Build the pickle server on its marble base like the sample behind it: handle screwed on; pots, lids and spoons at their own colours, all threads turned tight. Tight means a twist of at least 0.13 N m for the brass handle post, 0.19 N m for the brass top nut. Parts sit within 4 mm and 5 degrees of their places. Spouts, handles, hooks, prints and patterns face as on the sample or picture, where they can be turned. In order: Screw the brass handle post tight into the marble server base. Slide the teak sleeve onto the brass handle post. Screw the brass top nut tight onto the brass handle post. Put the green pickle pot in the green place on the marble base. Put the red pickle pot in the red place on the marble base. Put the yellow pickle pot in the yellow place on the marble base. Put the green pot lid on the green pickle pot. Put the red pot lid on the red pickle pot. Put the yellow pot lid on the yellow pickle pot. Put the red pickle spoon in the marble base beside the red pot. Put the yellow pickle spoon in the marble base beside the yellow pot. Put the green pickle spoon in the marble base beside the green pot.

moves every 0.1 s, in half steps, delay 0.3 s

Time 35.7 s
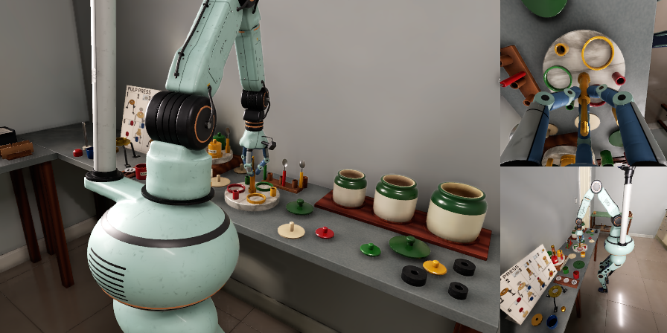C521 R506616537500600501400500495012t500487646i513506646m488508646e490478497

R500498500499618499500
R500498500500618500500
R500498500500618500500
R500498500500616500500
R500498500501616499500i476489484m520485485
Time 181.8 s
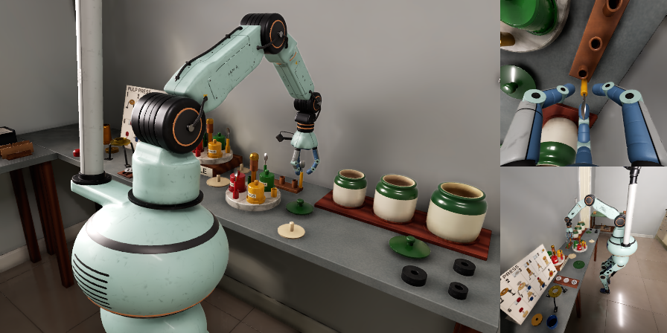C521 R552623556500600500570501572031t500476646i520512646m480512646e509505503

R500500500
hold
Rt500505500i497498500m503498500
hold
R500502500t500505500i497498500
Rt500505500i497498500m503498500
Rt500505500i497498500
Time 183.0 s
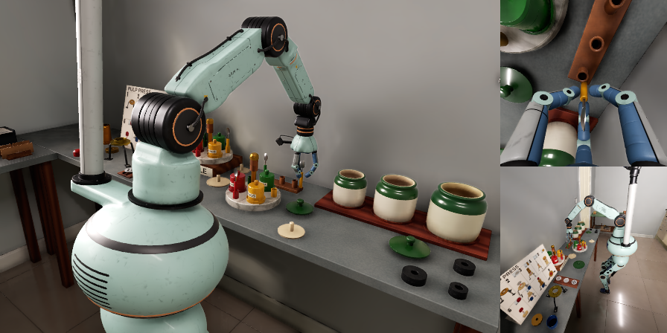C521 R552626556500600500570500572017t500486646i515509646m484510646e510507504

Rt500500499i501500500m503498500
Rt500501499i499499499m500499500
R500498500t500505498i494496497m504497498
R500480500t500508497i491495496m506496496
R499460499500492500500t500506498i493496497m505497497
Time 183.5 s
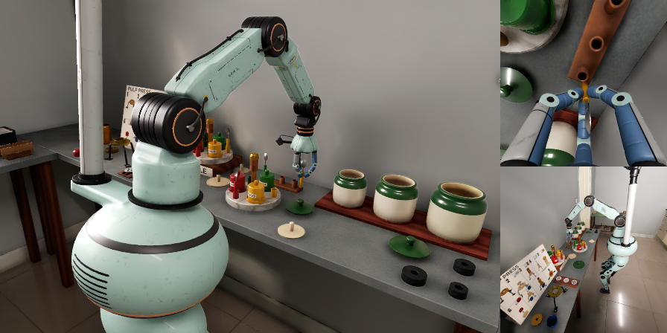C521 R552625556500600500570500572009t500491647i512508647m488508647e510507504

R496450496500458500500m505497497
R493448493500422500500
R484452485500406500500t500505497m506497497
R472462474499404501500i493495496m507497497
R464472466499402501500t500506496i492494495m508496496
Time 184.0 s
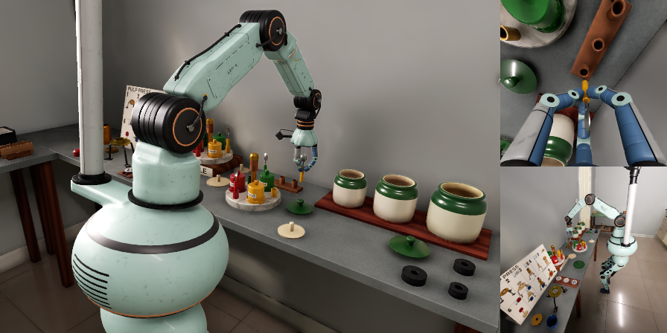C521 R551618555500600500559500581007t500492647i511507646m488507646e508503502

R461484463500404500500i491494495
R459492462500402500500
R459496462499402501500
R459498462499402501500
R459500462500402500500
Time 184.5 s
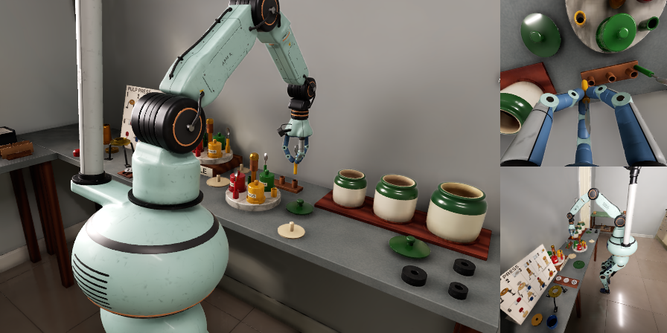C521 R544609548500600500473500596007t500492646i511507646m489507646e502490496

R459502462500402500500
R459502462499404501500
R459506462499410501500
R462514464500418500500
R474518475500450500500
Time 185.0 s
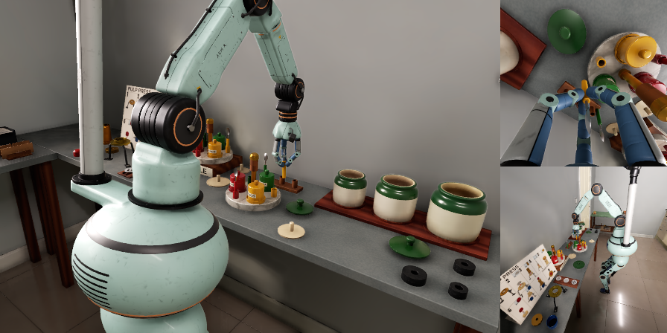C521 R533609537501600501407500536007t500492646i511507646m489507646e496482490

R487520488
R496516496499498501500t500505498i492496496m506496497
R499510499t500504499i494496497m505497498
R500502500500500500500
hold
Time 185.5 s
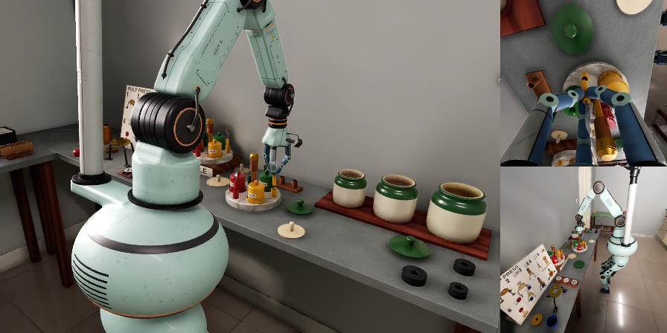C521 R525612529500600500402500480007t500492646i511507646m489507646e494479488

Rm506498497
hold
hold
R506504500503500503500
R510506501504500507500
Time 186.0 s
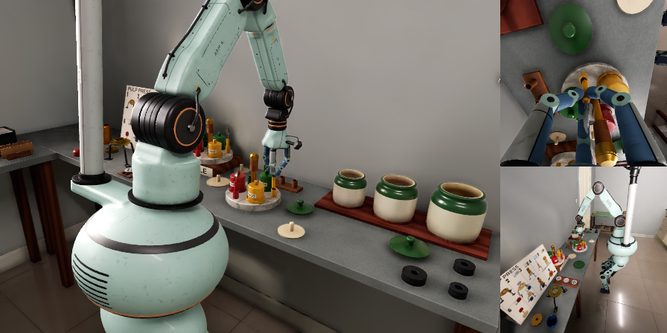C521 R524614529500600500402500480007t500492647i511507646m488507646e494480489

R508510500
R503514500
R500518500
R500520500
R500522500
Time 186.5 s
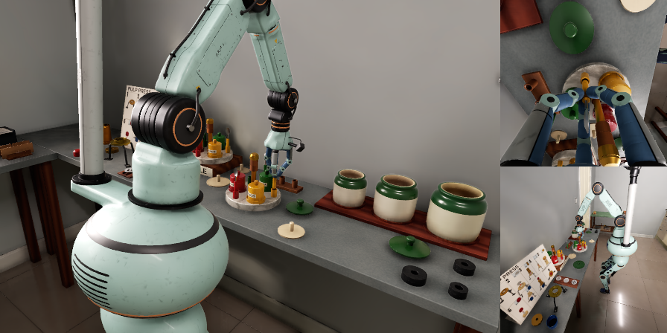C521 R526615529497600502402497480007t500492647i512507646m489507646e496481489

R500524500
R500518500
R500510500
R500506500
hold
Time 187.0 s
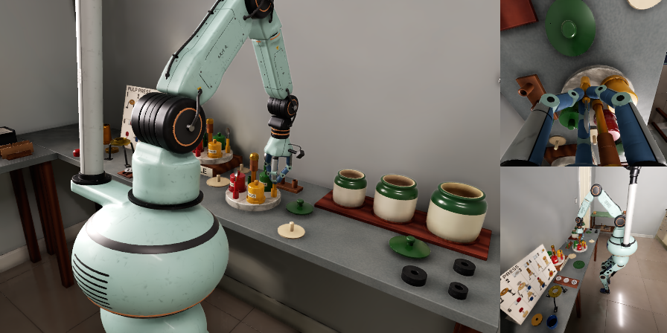C521 R526621529497600502402497480007t500492647i512507646m489507646e499485492

hold
R500498500t500503498i495498498m504497498
Rt500501499i498499499m501499499
R500498500t500499500i501500500m499501500
R500494500t500497500i503501500m497502500
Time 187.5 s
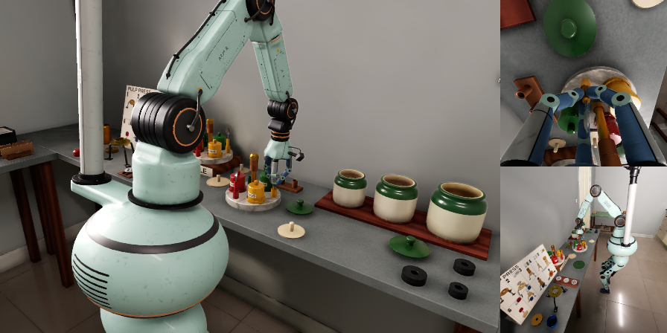C521 R526622529497600502402497480007t500492647i512507646m489507646e499486493

R500478500t500495500i504502500m496503500
R500460500t500485500i511506500m489506500
R500432500t500487500i507504500m493504501
R499410501m496502501
R497406509
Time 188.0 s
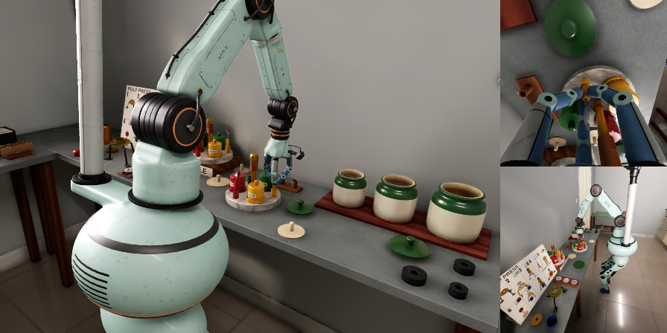C521 R526619530497600502402497480016t500487647i515508647m485509646e497482490

R496418521
R495446553499502501500
R490474587499504499500
R488502609499506499500
R485516618499508499500
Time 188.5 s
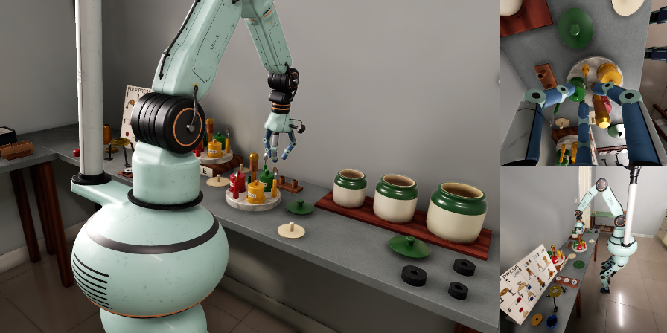C521 R525598532497600502402498480032t500476647i521512647m479512647e490473482

R485524612499508499500
R486524597500506497500
R488526580500504497500
R493526560501504499500
R495528537
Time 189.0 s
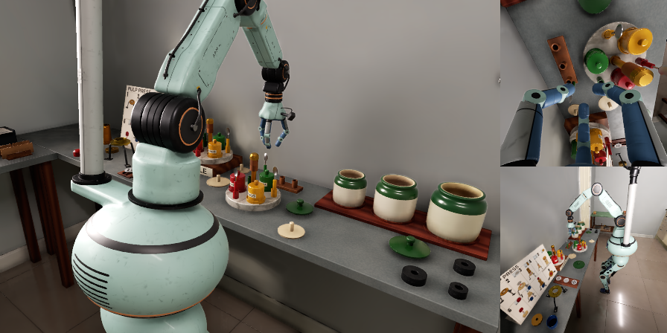C521 R521598562499600500401499486032t500476647i521512647m479512647e490487500

R498524517
R500514506
R500508500
hold
R500500500
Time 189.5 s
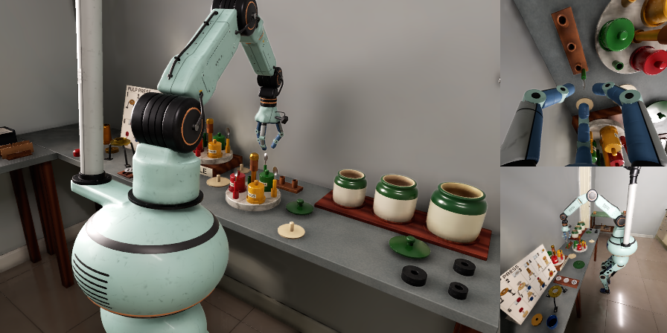C521 R520605574500600500401500488032t500476647i521512647m479512647e490495507

hold
hold
R497518500
R497538500
R499556501
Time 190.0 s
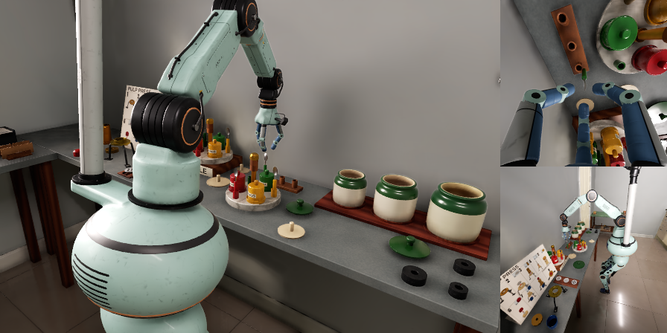C521 R520605574500600500401500488032t500476647i521512647m479512647e491495507

R499564501
R500560500
R500552500
R500540500
R500526500
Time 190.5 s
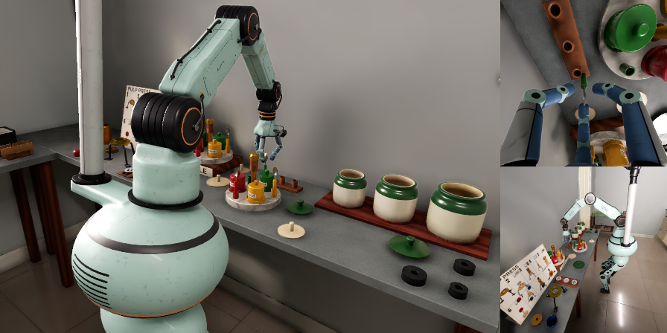C521 R519618574499600500401499488032t500476647i521512647m479512647e492501511

R500512500
hold
hold
Rt500505500i495498500m505497500
R500502500
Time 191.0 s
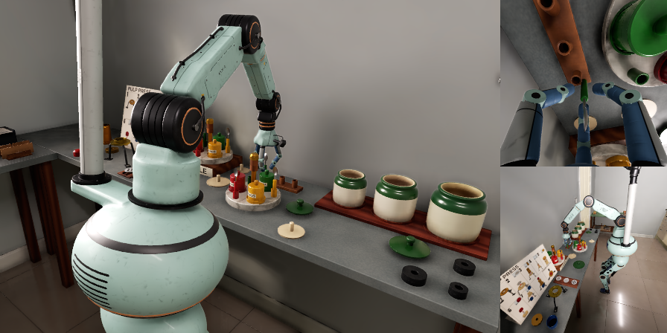C521 R519626574500600500401500488032t500476647i521512647m479512647e493506514

Rt500505500i495498500m505497500
Rt500505500i495497500m505497500
Rt500505500i496497500m505497500
Rt500505500i495497500m505497500
Rt500505500i495497500m506496500
Rt500505500i495497500m506496499
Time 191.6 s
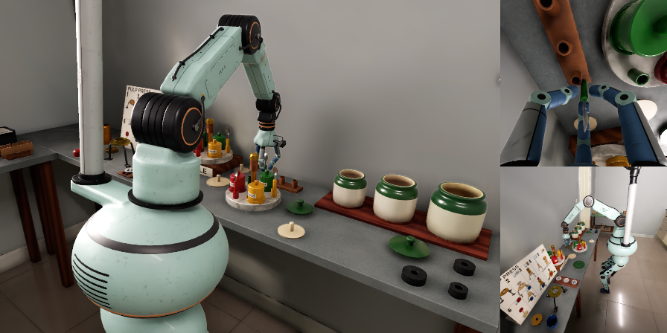C521 R519626574500600500401500488018t500483647i515509647m486509647e493506514

Rt500501499i499499499m504498499
Rt500504498i495497497m505497497
Rt500507496i490494494m509495494
R500498500i491495495m508495495
R500482500t500505497i493496496m506496496
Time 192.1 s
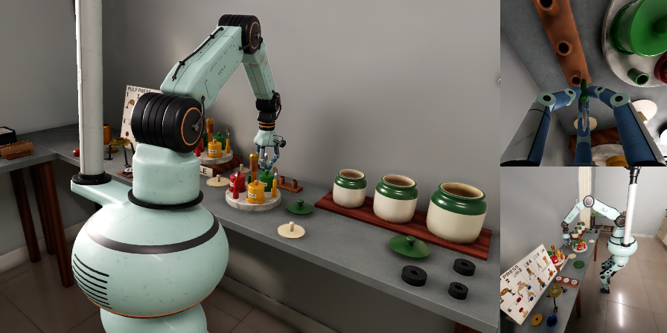C521 R519626574500600500401500488009t500487647i512506647m491506648e493506514

R500466500500506500500
R499462499499536499500
R499466499499568499500
R497468497500586500500i493496496
R497470494500594500500t500507498i492496496m508496496
